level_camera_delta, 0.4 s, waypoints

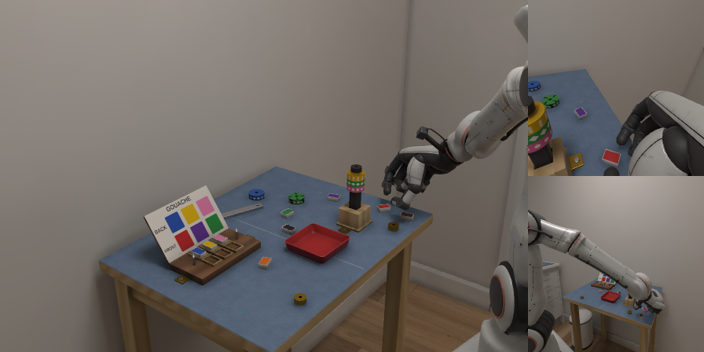R 289 704 1360, -49 87 -7, -13 0 99, 22, tips 24 36 155, 24 97 157, 9 62 105, -14 57 94, -30 56 84. Camera 739, -1 42 91, 100 3 0

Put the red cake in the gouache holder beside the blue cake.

R494516514500500500492t501505500i501494500m500500500l501500500
